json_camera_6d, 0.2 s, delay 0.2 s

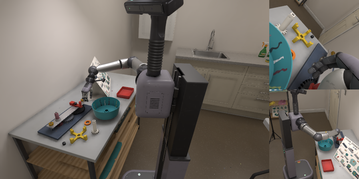R -325 66 1044, -3 88 47, -39 42 -82, 31, tips 13 18 104, 20 61 105, 5 62 105, -9 34 55. Base. Camera 688, 3 -88 -47
{"arm": {"position": [-0.325, 0.066, 1.044], "rotation": [0.919, 0.211, -0.333, -0.393, 0.422, -0.817], "gripper": 0.031, "thumb": [0.013, 0.018, 0.104], "index": [0.020, 0.061, 0.105], "middle": [0.005, 0.062, 0.105], "ring": [-0.009, 0.034, 0.055]}, "base": [0.000, 0.000, 0.000]}

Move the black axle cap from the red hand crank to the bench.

{"arm": {"position": [-0.418, 0.055, 1.041], "rotation": [0.983, 0.121, -0.140, -0.181, 0.463, -0.868], "gripper": 0.032, "thumb": [0.013, 0.017, 0.104], "index": [0.020, 0.062, 0.105], "middle": [0.005, 0.061, 0.105], "ring": [-0.009, 0.034, 0.055]}, "base": [0.000, 0.000, 0.000]}
